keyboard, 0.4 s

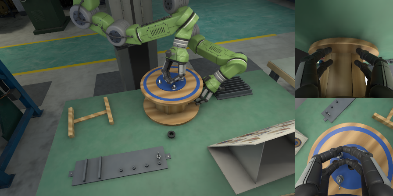R 66 462 590, -26 90 -34, -79 0 61, 0, tips 19 -7 142, 18 3 142, -18 8 142, -18 -2 141. L 191 616 640, -69 72 -2, 4 1 -100, 60, tips 18 38 147, 18 -38 147, -18 -38 147, -18 38 147. Base. Camera 660, -6 68 73, 100 9 0

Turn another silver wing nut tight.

R> d24 r1 s21 thumb 0 -12 8 index 0 15 14 middle 0 16 12 ring 0 -16 14 L> x1
